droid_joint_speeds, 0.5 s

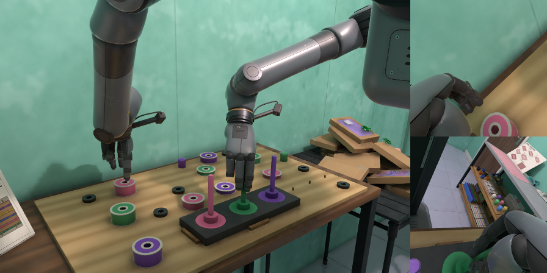R joints 64 40 -84 97 108 -57 -76, 426 2 94, 1 0 -100, -66 75 0, 0, tips 17 39 123, 25 58 124, 6 54 124, -13 40 61. L joints 86 33 -141 62 17 -4 128, 711 158 83, 1 0 -100, -98 21 -1, 67, tips 17 -5 124, 27 -88 125, 6 -88 125, -13 -40 66. Torso joints 755. Camera -79 561 447, 72 -63 -31, -66 -75 0

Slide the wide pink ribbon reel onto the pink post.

[-0.08, 0.34, -0.30, 0.53, -1.22, 0.89, 2.00, 1.00, 0.003, 0.016, -0.011, 0.000, -0.005, -0.004, 0.000, -0.004, -0.004, 0.000, 0.002, -0.006, -0.01, -0.01, 0.00, -0.02, 0.01, 0.01, 0.00, 0.30, 0.000, 0.000, 0.000, 0.000, 0.000, 0.000, 0.000, 0.000, 0.000, 0.000, 0.000, 0.000, 0.001]
